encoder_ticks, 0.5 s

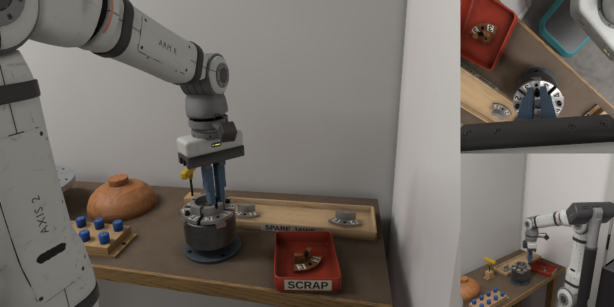R joints 11 -7 122 0 66 123, 391 -63 138, -1 0 -100, -73 68 0, 9. Torso joints 396. Camera -198 -310 438, 89 32 -32, 31 -95 -8
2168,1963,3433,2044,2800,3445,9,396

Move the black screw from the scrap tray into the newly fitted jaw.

2169,1978,3457,2044,2761,3444,0,396
